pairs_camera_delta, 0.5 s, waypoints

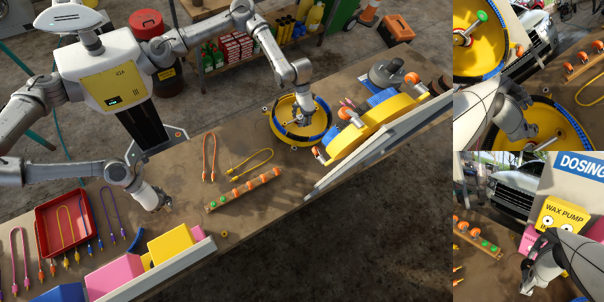R -227 188 857, 25 26 93, 56 74 -36, 15, tips 16 29 123, 18 72 124, 7 48 68, -11 47 60. L 331 -146 1031, -1 43 90, -48 -80 37, 39, tips 14 -23 134, 25 -78 136, 7 -78 135, -11 -43 71. Base. Camera 1024, 0 -44 -90

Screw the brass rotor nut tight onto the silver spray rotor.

R: position x=+0 y=-1 z=+0 grip=-15 thumb thumb_x=+1 thumb_y=+6 thumb_z=-1 index index_x=+1 index_y=-7 index_z=-2 middle middle_x=+0 middle_y=+0 middle_z=+0 ring ring_x=+0 ring_y=+0 ring_z=+0 | L: position x=-80 y=+108 z=-53 rotation rx=-0.3 ry=-0.7 rz=-1.4 grip=-1 thumb thumb_x=+0 thumb_y=+0 thumb_z=+0 index index_x=+0 index_y=+0 index_z=+0 middle middle_x=+0 middle_y=-1 middle_z=+0 ring ring_x=+0 ring_y=+0 ring_z=+0 | base forward=+0 left=+0 turn_left=+0.0
